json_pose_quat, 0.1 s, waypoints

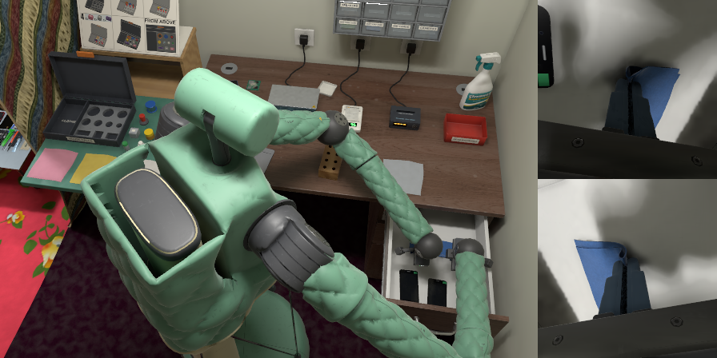R 726 -357 22, 28 25 -93, -69 -62 -38, 3. L 642 -261 22, 27 24 -93, 69 63 37, 2. Base. Camera -247 -638 1673, 33 49 -81, 79 -62 -5
{"right": {"position": [0.726, -0.357, 0.022], "rotation": [0.174, -0.896, 0.400, -0.079], "gripper": 0.003}, "left": {"position": [0.642, -0.261, 0.022], "rotation": [0.078, 0.398, 0.898, 0.170], "gripper": 0.002}, "base": [0.000, 0.000, 0.000]}

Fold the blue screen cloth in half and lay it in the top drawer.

{"right": {"position": [0.726, -0.359, 0.019], "gripper": 0.006}, "left": {"position": [0.640, -0.263, 0.019], "rotation": [0.072, 0.402, 0.897, 0.168], "gripper": 0.000}, "base": [0.000, 0.000, -0.001]}
